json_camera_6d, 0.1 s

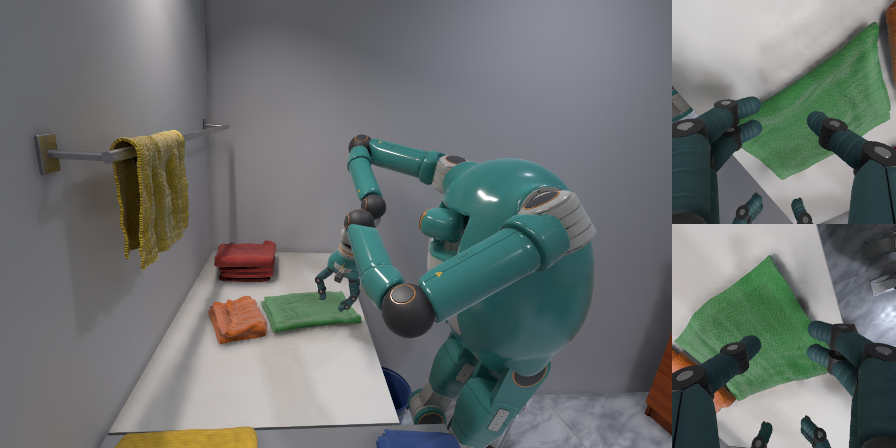R 36 165 1132, -31 92 24, 92 36 -16, 41, tips 0 -29 145, 12 29 147, -12 28 146. L -7 203 993, -27 87 41, -91 -37 17, 40, tips 0 29 145, 12 -28 147, -12 -28 147. Base. Camera 1356, 6 -96 -29
{"right": {"position": [0.036, 0.165, 1.132], "rotation": [0.236, -0.174, 0.956, 0.920, 0.357, -0.162], "gripper": 0.041, "thumb": [0.000, -0.029, 0.145], "index": [0.012, 0.029, 0.147], "middle": [-0.012, 0.028, 0.146]}, "left": {"position": [-0.007, 0.203, 0.993], "rotation": [-0.298, 0.334, -0.894, -0.914, -0.368, 0.167], "gripper": 0.040, "thumb": [0.000, 0.029, 0.145], "index": [0.012, -0.028, 0.147], "middle": [-0.012, -0.028, 0.147]}, "base": [0.000, 0.000, 0.000]}

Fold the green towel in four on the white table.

{"right": {"position": [0.033, 0.164, 1.142], "rotation": [0.119, -0.184, 0.976, 0.951, 0.302, -0.060], "gripper": 0.040, "thumb": [0.000, -0.029, 0.145], "index": [0.012, 0.029, 0.147], "middle": [-0.012, 0.029, 0.147]}, "left": {"position": [0.008, 0.202, 1.003], "rotation": [-0.183, 0.362, -0.914, -0.948, -0.311, 0.067], "gripper": 0.040, "thumb": [0.000, 0.029, 0.145], "index": [0.012, -0.028, 0.147], "middle": [-0.012, -0.027, 0.147]}, "base": [0.000, 0.000, 0.000]}
